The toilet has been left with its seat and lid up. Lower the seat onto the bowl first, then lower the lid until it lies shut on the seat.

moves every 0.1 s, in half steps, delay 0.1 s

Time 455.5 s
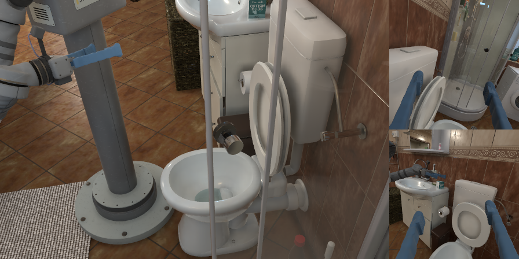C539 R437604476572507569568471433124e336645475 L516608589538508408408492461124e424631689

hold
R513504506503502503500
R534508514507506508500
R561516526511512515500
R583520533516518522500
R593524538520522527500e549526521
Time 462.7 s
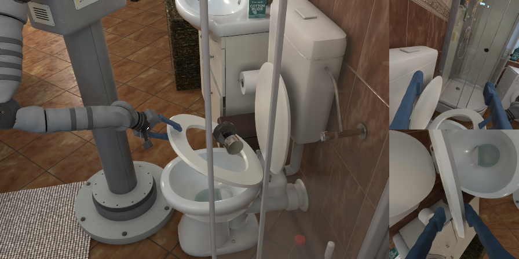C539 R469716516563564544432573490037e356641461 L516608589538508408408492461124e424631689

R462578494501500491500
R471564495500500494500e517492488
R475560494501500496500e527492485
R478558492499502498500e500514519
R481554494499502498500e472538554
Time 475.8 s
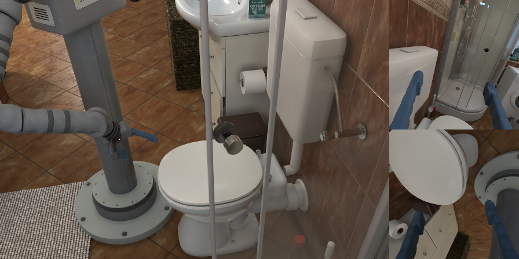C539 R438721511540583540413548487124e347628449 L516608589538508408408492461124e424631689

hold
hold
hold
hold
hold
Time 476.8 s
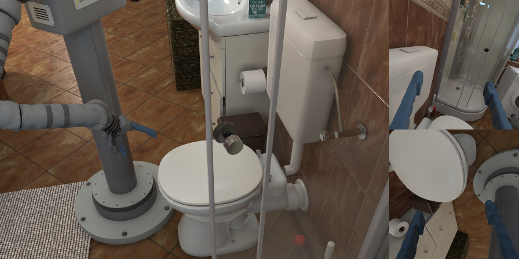C539 R438718512539583540412547488124e347627448 L516608589538508408408492461124e424631689

done
